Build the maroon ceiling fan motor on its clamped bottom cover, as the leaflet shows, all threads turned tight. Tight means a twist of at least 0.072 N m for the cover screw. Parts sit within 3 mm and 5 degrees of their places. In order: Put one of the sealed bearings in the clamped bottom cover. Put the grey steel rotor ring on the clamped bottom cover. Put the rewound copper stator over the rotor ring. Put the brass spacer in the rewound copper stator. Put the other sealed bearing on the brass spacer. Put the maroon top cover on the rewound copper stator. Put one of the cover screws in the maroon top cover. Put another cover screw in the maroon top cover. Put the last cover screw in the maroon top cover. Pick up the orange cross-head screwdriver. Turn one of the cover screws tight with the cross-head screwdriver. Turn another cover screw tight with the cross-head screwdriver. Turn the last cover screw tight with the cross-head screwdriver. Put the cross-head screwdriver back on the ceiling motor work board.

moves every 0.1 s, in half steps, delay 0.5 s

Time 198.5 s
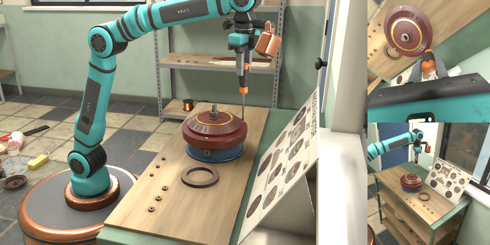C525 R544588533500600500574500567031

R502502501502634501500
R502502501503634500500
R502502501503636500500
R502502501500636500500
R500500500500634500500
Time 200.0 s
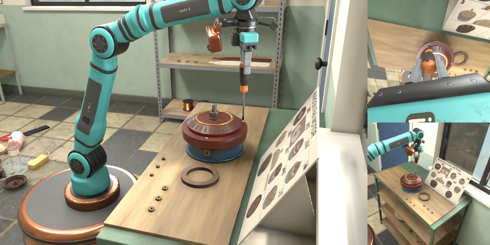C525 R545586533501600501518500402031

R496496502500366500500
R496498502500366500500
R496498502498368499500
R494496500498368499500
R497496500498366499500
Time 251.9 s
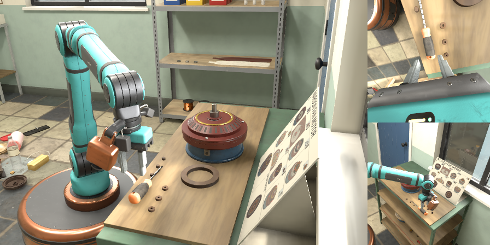C525 R460628459501600500595499468045

R486478507
hold
hold
hold
hold
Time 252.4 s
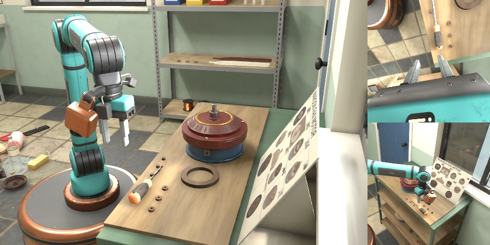C525 R450609463501600500595499468045

hold
hold
hold
hold
hold
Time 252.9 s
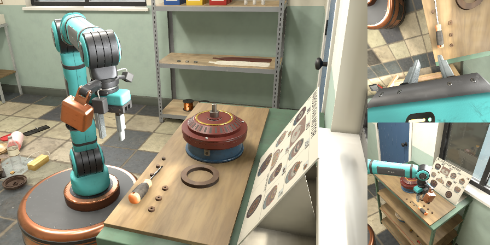C525 R449607463500600500595500468045

hold
hold
hold
hold
hold
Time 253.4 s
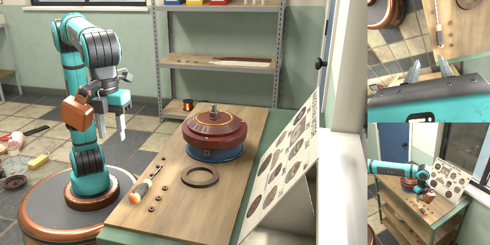C525 R449607463500600500595500468045

done
